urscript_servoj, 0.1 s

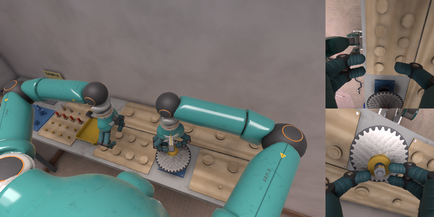R joints 87 43 -63 120 90 -96 -21, 342 -47 123, 0 2 -100, -43 90 2, 26, tips 0 -22 130, 12 21 131, -12 21 131. L joints 80 66 -57 135 -83 96 86, 309 172 140, -1 2 -100, 100 -1 -1, 45, tips 0 32 130, 12 -30 131, -12 -31 131. Torso joints 482. Base. Camera 13 -206 749, 59 31 -74, 36 -93 -10
servoj([1.5106, 0.7460, -1.1019, 2.0859, 1.5746, -1.6726, -0.3726]) # right
rq_move(202) # right
set_thumb([0.000, -0.022, 0.130]) # right
set_index([0.012, 0.021, 0.131]) # right
set_middle([-0.012, 0.021, 0.131]) # right
servoj([1.4012, 1.1511, -0.9924, 2.3494, -1.4451, 1.6788, 1.4996]) # left
rq_move(164) # left
set_thumb([0.000, 0.032, 0.130]) # left
set_index([0.012, -0.030, 0.131]) # left
set_middle([-0.012, -0.031, 0.131]) # left
set_torso([0.482])
set_base([0.000, 0.000, 0.0000])

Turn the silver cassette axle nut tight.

servoj([1.5101, 0.7462, -1.1016, 2.0899, 1.5703, -1.6731, -0.4735]) # right
rq_move(201) # right
rq_move(163) # left
set_thumb([0.000, 0.033, 0.130]) # left
set_index([0.012, -0.031, 0.131]) # left
